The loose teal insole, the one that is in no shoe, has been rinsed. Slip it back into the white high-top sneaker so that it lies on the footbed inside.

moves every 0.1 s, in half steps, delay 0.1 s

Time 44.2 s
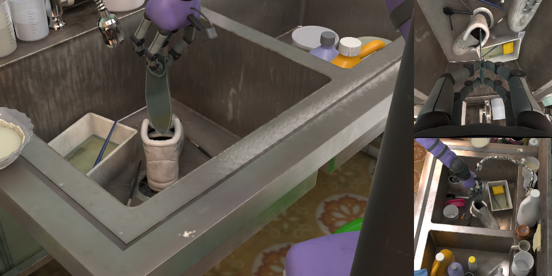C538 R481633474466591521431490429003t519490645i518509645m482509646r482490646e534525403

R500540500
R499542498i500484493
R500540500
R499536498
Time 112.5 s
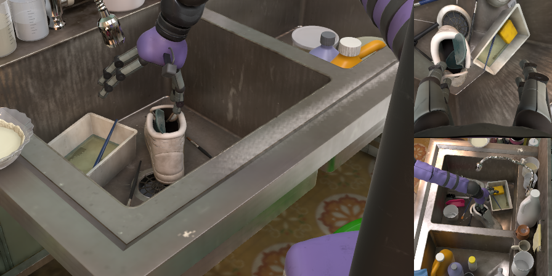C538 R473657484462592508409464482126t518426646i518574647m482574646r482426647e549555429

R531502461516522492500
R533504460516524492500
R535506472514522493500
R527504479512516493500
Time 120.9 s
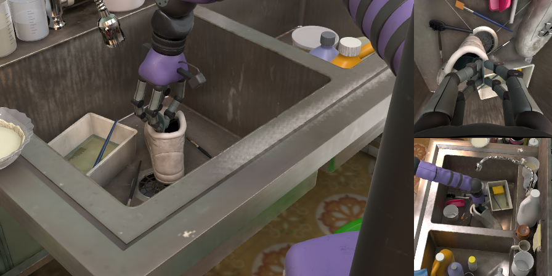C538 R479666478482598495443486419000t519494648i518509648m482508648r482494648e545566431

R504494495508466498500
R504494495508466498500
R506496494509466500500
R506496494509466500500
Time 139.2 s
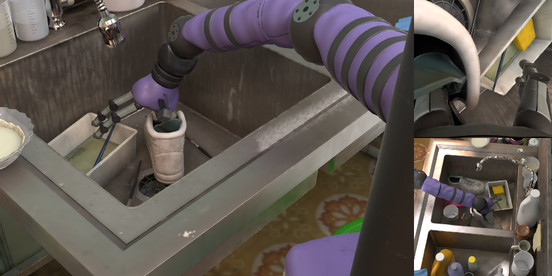C538 R465685489452588496415453476126t519426647i518574646m482574646r482425646e543596433

hold
R501502502
R501502506505500502500
R503500510512500505500
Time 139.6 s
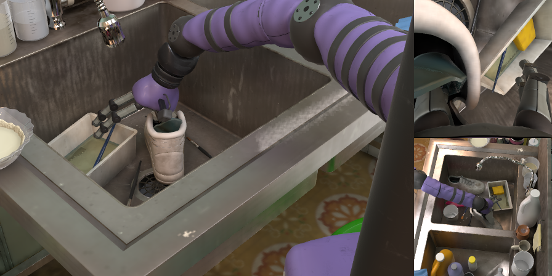C538 R465685489452588498415453475126t519427647i518574646m482574646r482425646e543595433

R505500513513500507500t499499499
R504500516512500505500
R505500518511500503500
R504500516509498504500
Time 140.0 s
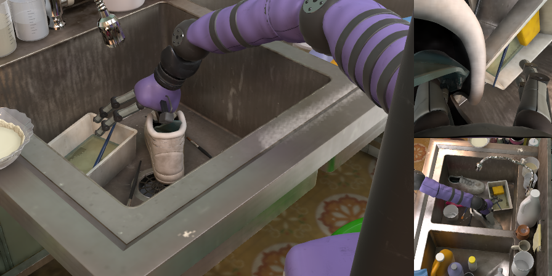C538 R465685492450586506416453472126t519427646i518574646m482574646r482426646e547593434

R504500512506498503500t498498500
hold
hold
hold
R501488502
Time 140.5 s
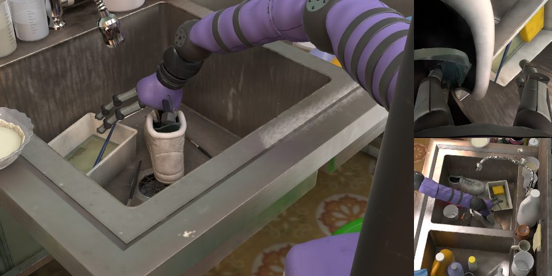C538 R466685494449586508417453471126t518426647i518574646m482574646r482426646e547593434

R503474501t500498499
R504464498502500499500t501499500
R504458495501502497500t501501500
R503458494495504496500
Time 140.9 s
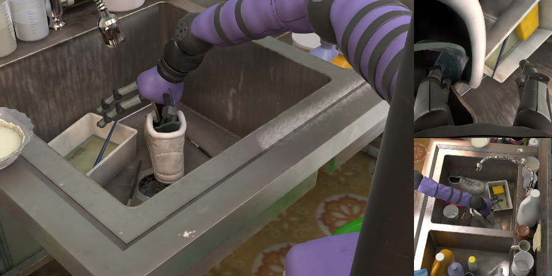C538 R466679494450586509416454471126t518424646i518574646m482574646r482426646e549585435

R503462492493504495500
R499478494
hold
hold
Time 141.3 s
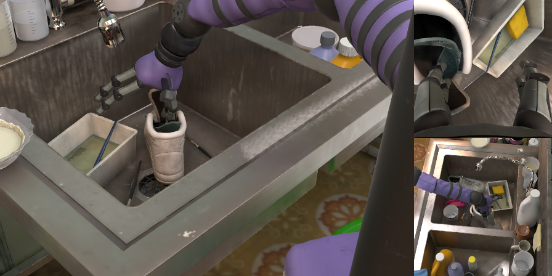C538 R467673493452587507415455474126t518426646i518574646m482574646r482426646e549581434

hold
R496486505495512503500
R492476511490524507500
R493474513491528509500
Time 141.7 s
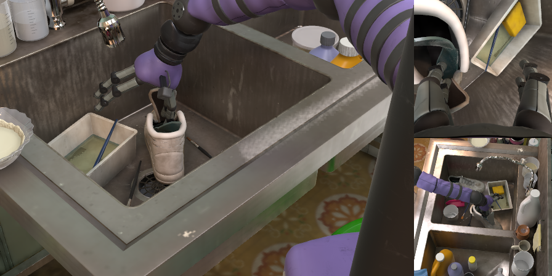C538 R466670494450586508414452484126t518426646i518574646m482574646r482426646e548580434

R494478510493530508500
R494484510494530506500
R497490511493530504500
R497496511493528504500
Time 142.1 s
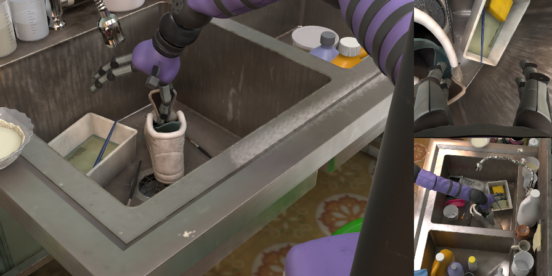C538 R465667497449585515415448507126t518426646i518574646m482574646r482426646e548575433

R495498507495526503500
R497504506496520502500
R497510504498514501500
R498518501500508500500
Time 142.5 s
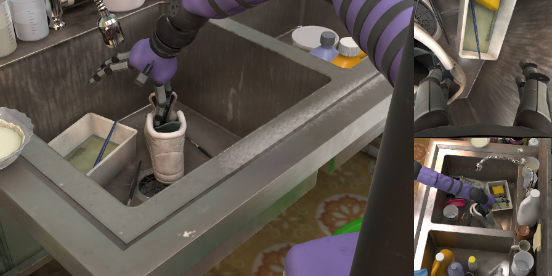C538 R464668498450584521418447522126t518426646i518574646m482574646r482426646e545574432

R501524497
R503526496500498500500
R500526496500496500500
R498526492502494499500
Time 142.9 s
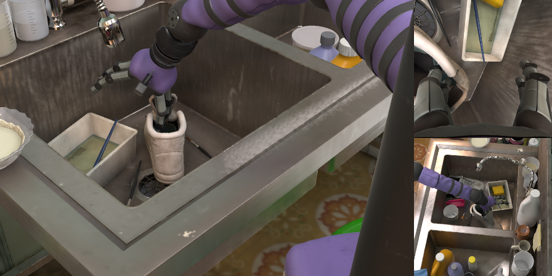C538 R464673498451585520418447522126t518426646i518574646m482574646r482426646e544577433

R497526490502492499500
R499516494t501501500
R500504500500498500500t501501501
R500500500
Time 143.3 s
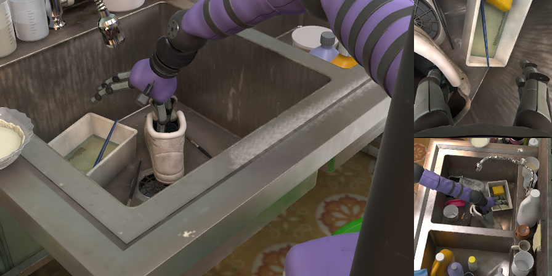C538 R464677496451585519417447518126t518425646i518574646m482574646r482426646e544580433

hold
hold
R499508498500498500500t500502501
R499516494501496497500
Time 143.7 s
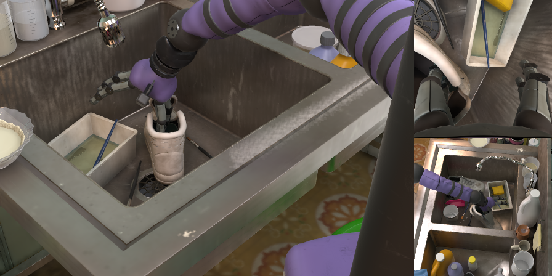C538 R464677496451585519417448517126t519425647i518574646m482574646r482426646e544581433

R499518494501496497500
R499516494502496499500
R500516491502492499500
R499512489502490499500
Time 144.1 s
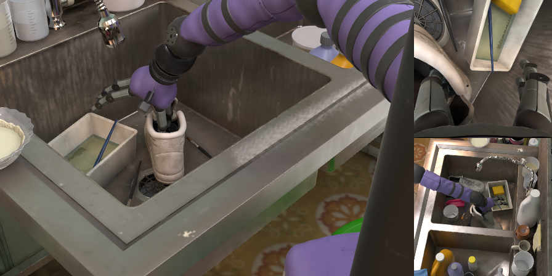C538 R464681495452586517415449513126t518426647i518574646m482574646r482426646e543583433

R499506494r500501500
R501502497500498500500r500501501
Rt501501500
hold
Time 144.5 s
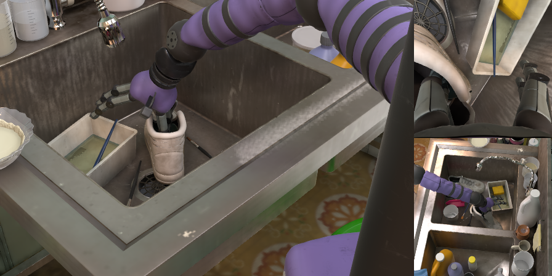C538 R464682494451586516414450510126t519427647i518574646m482574646r482426647e544583433

hold
R502490499500490500500
R504480495502478499500
R507474496507472496500
R507470496509468495500t499499499
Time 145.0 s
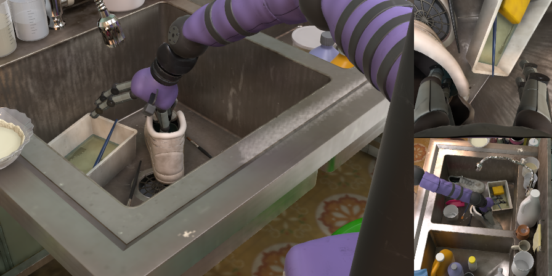C538 R465679493451586512413450500126t519427647i518574646m482574646r482426647e546583434

R509472495510464493500
R511476499510466493500
R505486497505480497500
R502496499
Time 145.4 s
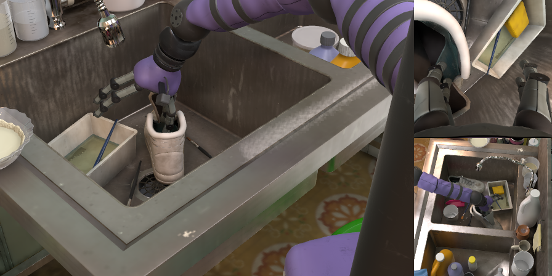C538 R467674492452588507414455475126t518426646i518574646m482574646r482427647e548582434

Rr500499499
hold
hold
R501504497492512502500t500500501
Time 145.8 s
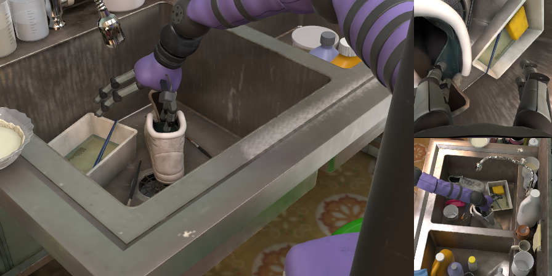C538 R467674492452587506415455474126t518426646i518574646m482574646r482426646e548582434

R499510498486522507500
R499514498487526509500
R496518497487526509500
R494522497489520508500
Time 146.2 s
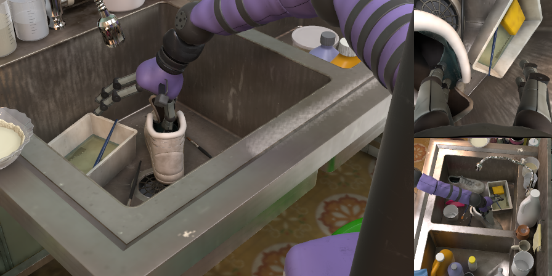C538 R466677492448585506415448495126t518426647i518574646m482574646r482426646e549584435

R490526498490514507500
R490524498489508506500
R492520497488504502500
R496516497487502500500
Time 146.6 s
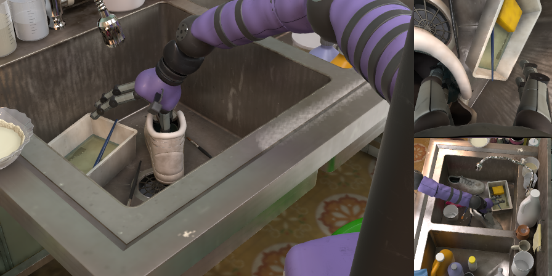C538 R464682491445584503416445507126t518425647i518574646m482574646r482426646e548591434

R498514496486502499500r500501501
R498512496488504499500
R499508498493504499500t501502500
R499506498496502500500
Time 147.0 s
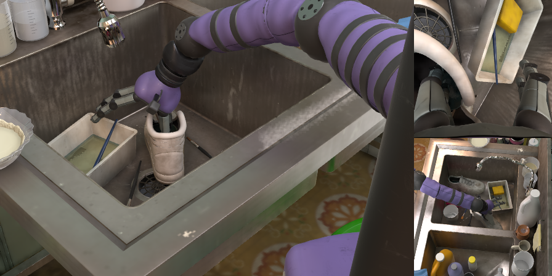C538 R464684491447585498416447513126t518425646i518574646m482574646r482427647e544596433

hold
hold
R500506500502502499500
R504508503507500496500t501503501r500499499
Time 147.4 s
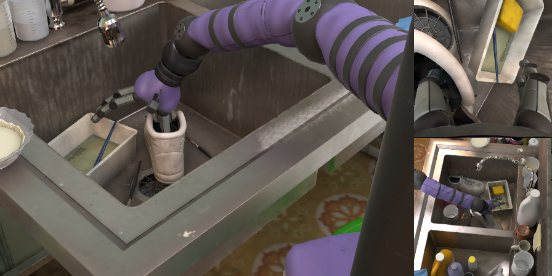C538 R464684491448585499415448513126t518425646i518574646m482574646r482427647e544595433

R505508504512492496500
R506506506512482498500
R506504503513474500500r500497498
R506502499514472501500r500497498
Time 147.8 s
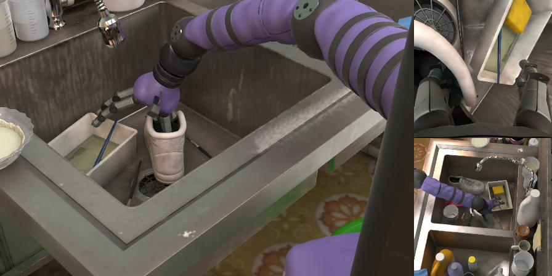C538 R465685491450587500413450499126t519428647i518574646m482574646r482427647e543594433

R506502499514470501500t499499500r500497499
R506502499516470501500r500499500
R505502502516476501500t498497499r500500501
R505502509514480501500t497495498
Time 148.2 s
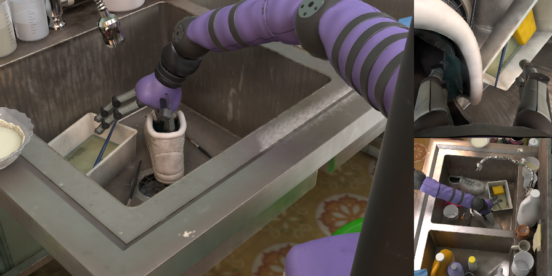C538 R466685491450587500416452477126t520430648i518574646m482574646r482425646e545594434

R503502514512486501500t497494498
R501504515512492501500r500501500
R501504511507494501500t498495499r500501500
hold
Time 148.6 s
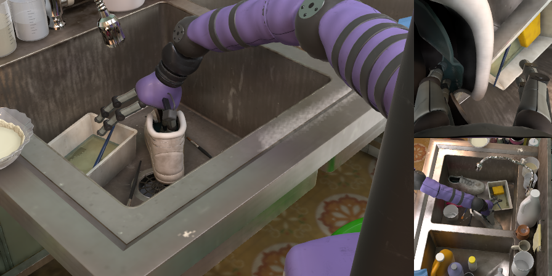C538 R466685493451587502417454468126t518427647i518574646m482574646r482426646e545595433

Rt499496499
hold
hold
R503478501499500503500
R504452500496504502500
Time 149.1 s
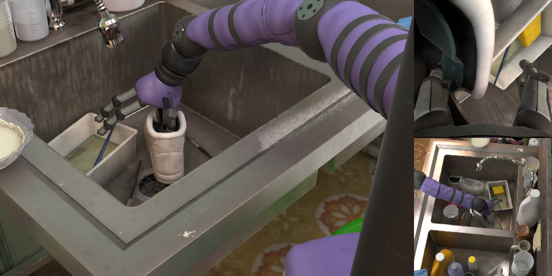C538 R466683493451587501417454469126t517424646i518574646m482574646r482426646e545594434

R505436497493504504500t501500499
R505436493491502505500t501502500
R503444485488502504500t501503500
R500454479488500504500t501502501
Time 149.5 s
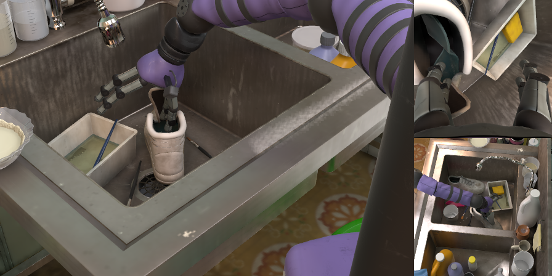C538 R467670491449586497417450475126t518425646i518574646m482574646r482426646e550584435

R499476485492498502500
R500492496
hold
hold
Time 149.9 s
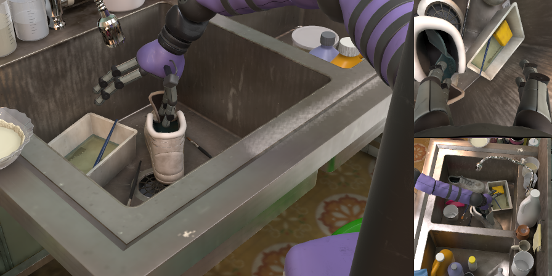C538 R467667489448585494418448476126t519426647i518574646m482574646r482426646e550582435

R497504511501516502500
R492506524504532503500
R492506527504538503500
R492508523504536503500
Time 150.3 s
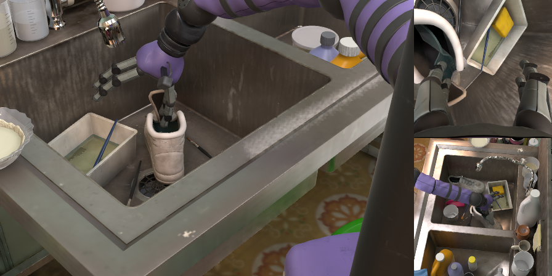C538 R466668494447584506415447492126t519426647i518574646m482574646r482426646e550579435

R492512520501532502500
R493514517500528500500
R493520513500524500500
R493526508500518500500
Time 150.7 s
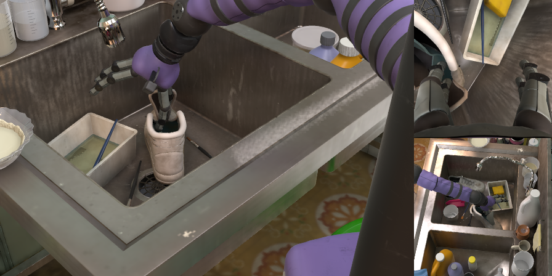C538 R464671498449584517416447510126t519426647i518574646m482574646r482426646e546578433

R495528503499510498500
R497528499
R499528498501500497500
R498528496
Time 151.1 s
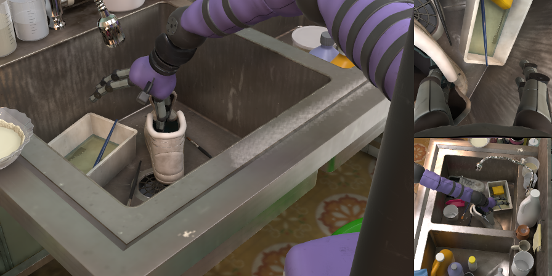C538 R463678498451585519416448514126t519425646i518574646m482574646r482426646e543582433

R499526494501494497500
R503526492500488500500t500501500
R503522492500486500500
R503518494502486499500
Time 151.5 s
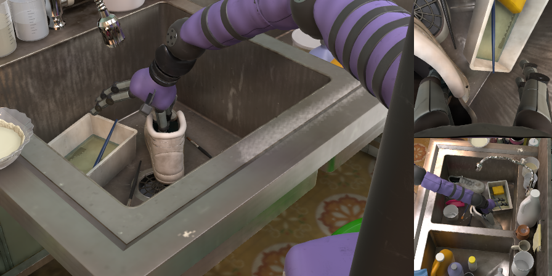C538 R464683496450585516414449508126t519426646i518574646m482574646r482426646e543588433

R503510489503480496500t499501500
R506506486502472495500
R510506485504468495500
R512504485504470495500t500497499
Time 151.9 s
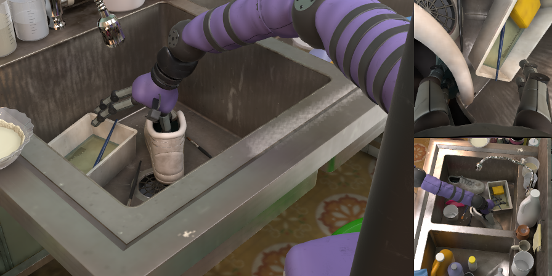C538 R465685493451587508413452490126t518430648i518574646m482574646r482426646e544591433

R510504488503474496500t500495499
R506504490501480497500t500493498
hold
R504504498500496500500t501491497
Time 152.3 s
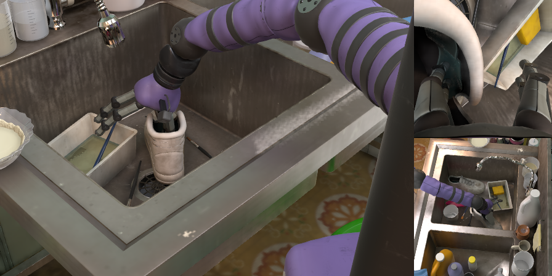C538 R466685491452588503414454477126t518431648i518574646m482574646r482426646e544592434

Rt501491497
Rt501490496
Rt501490496
Rt501489496
Rt501489496
R504496503500502500500t501489496
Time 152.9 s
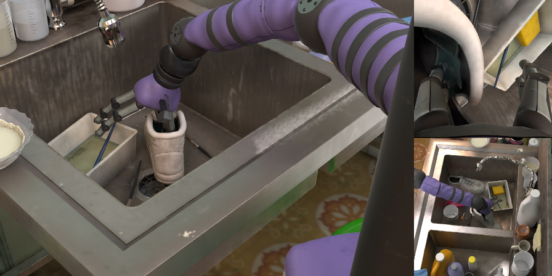C538 R466685491452588502415454476126t518428648i518574646m482574646r482426646e544592433

R505478504498508501500
R504460507497516504500e524466508
R499448507495524507500t500504501e525456505
R497452511495528507500t499507502
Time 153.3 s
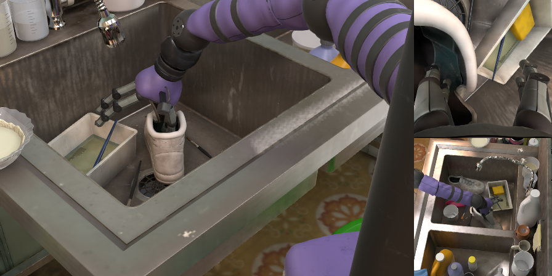C538 R466678492450587506414451487126t519419644i518574646m482574646r482426646e548585435

R493468508497530506500t499507502
R490484507497530506500
R490504503497524504500t500501501
R491518500499516503500
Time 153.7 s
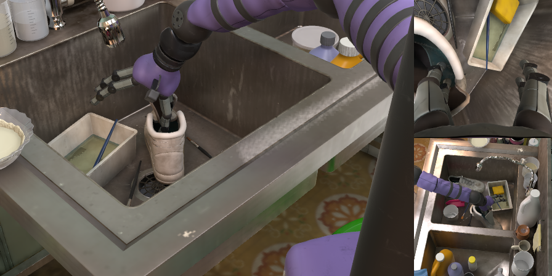C538 R464674494449585515415448507126t518426646i518574646m482574646r482426646e547579434

R494526497500508500500
R498528496501500497500
R500526496501496497500
R502528495501494497500t500501500
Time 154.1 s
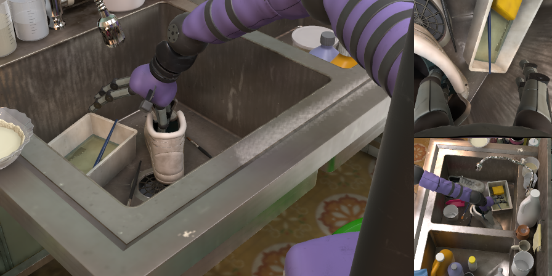C538 R464680494450585516415449509126t518425646i518574646m482574646r482426646e545582434

R501530493501488497500
R503526492501482497500
R509514491501476497500
R510506488503470496500
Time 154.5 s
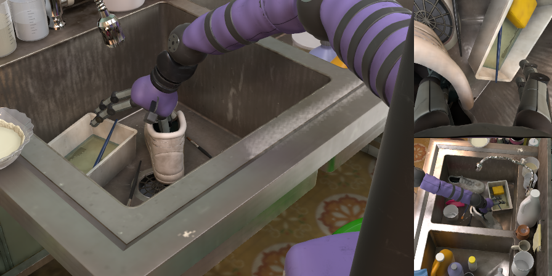C538 R464685492451586510413451497126t518428647i518574646m482574646r482426646e545588434

R511506490502468495500
R513506491501468493500t500495498
R513506491499470494500t500494498
R512506493497476495500t500493498
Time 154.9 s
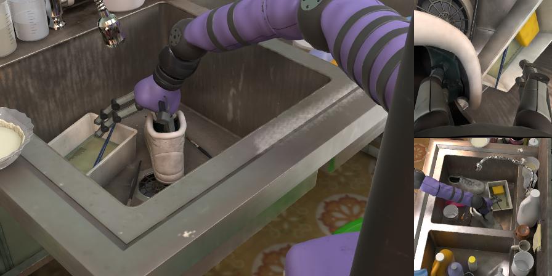C538 R467685489454589499414455476126t519430648i518574646m482574646r482426646e545593434

Rt500492497
R504502500500496500500t500491497
hold
Rt500491497
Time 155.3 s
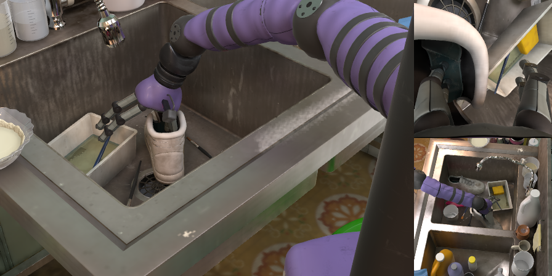C538 R467686488455589496415456472126t519428647i518574646m482574646r482426646e544594433

Rt500491496
Rt500491496
R503496501t500491496
R499478503501504502500t500491497
R496462502503506505500
R496454497506506506500t500504502
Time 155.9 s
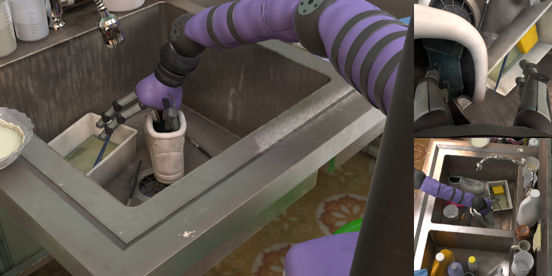C538 R467683489454589497415455473126t519419644i518574646m482574646r482426646e546590434

R500462496505504504500t500507502
R501480497504502503500t500507502
R500496500t500503501
hold
